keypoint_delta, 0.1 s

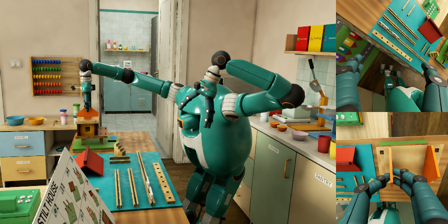R -432 349 1628, 3 100 -4, -21 4 98, 0, tips 0 -10 145, 12 7 146, -12 6 146. L 111 262 1158, -38 92 3, -65 -29 70, 126, tips 0 75 145, 12 -73 147, -12 -73 147. Base. Camera 578, 1 21 98, 100 -3 0

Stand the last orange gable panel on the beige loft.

R496505515506496478505500477t500522488i500485492m500482491 L500500500t500500500i500499500m500499500 B500500500
